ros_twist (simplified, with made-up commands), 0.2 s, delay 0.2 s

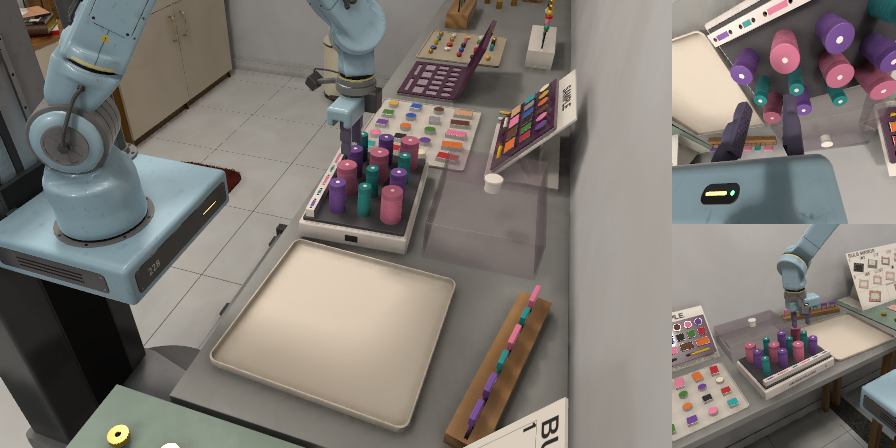R 439 252 173, 2 0 -100, 8 100 0, 38. Camera 692 -574 633, -26 75 -61, 94 33 0

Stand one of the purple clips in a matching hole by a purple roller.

twist: {linear: {x: 0.131, y: -0.153, z: -0.022}, angular: {x: -0.01, y: -0.01, z: -0.73}}
gripper: {position: 0.018}
